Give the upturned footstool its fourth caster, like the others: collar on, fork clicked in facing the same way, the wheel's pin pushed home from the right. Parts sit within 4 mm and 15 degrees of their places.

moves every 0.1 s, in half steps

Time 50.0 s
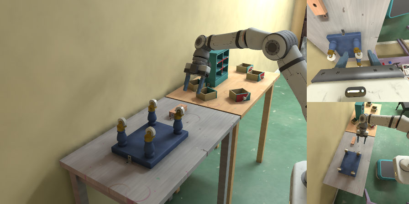C525 R539629552471587460580500441060e612566502

hold
hold
hold
hold
hold
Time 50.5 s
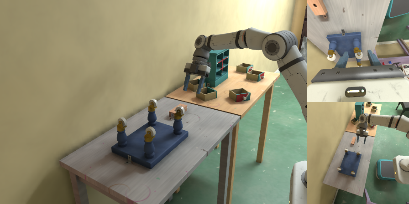C525 R538629552470587460581500441060e612566503

hold
hold
hold
hold
hold
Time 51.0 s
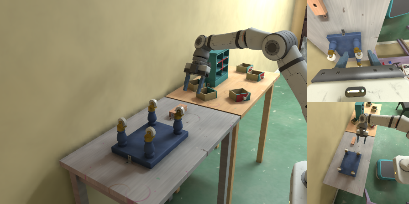C525 R538629552470587460581500441060e612566503

done
